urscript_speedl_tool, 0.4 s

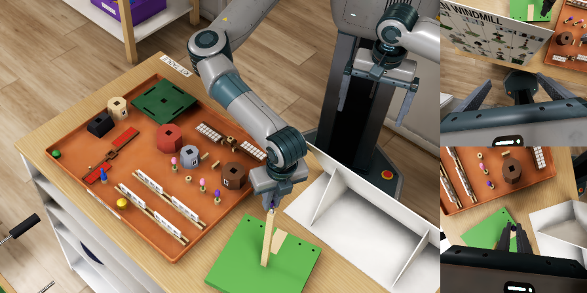R 133 1118 757, -4 99 13, 94 -1 34, 14. L 366 938 899, 0 100 0, -93 0 36, 128. Base. Camera 2042, 0 77 64, 100 -1 0

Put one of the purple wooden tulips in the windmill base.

speedl(in_tool([-0.136, 0.107, 0.034, -0.06, 0.03, 0.56]), a=5) # right
rq_move(254) # right
speedl(in_tool([0.000, -0.002, 0.000, 0.00, 0.00, 0.00]), a=5) # left
rq_move(0) # left
set_base([0.000, 0.000, 0.000])
